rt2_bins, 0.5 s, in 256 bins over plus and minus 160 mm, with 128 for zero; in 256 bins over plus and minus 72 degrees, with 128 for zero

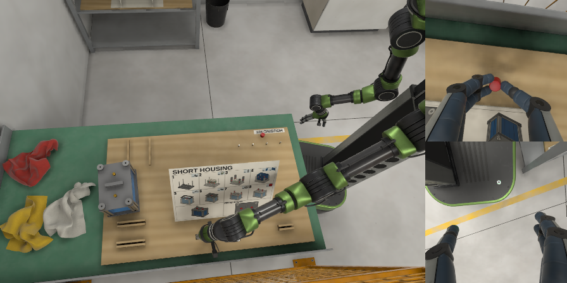R 129 -221 549, 0 0 -100, 100 0 0, 126, tips 0 -75 146, 12 74 147, -12 74 147. L 688 623 892, 0 0 -100, 96 29 0, 11, tips 0 16 145, 12 -12 147, -12 -14 146. Base. Camera 733 736 2075, 1 -42 -91, -98 -17 7

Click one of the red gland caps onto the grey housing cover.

0 128 128 128 128 128 128 0 128 128 128 128 128 128 128 128 128 137 78 205 128 128 103 255 128 127 128 128 130 127 128 128 128 128 128 128
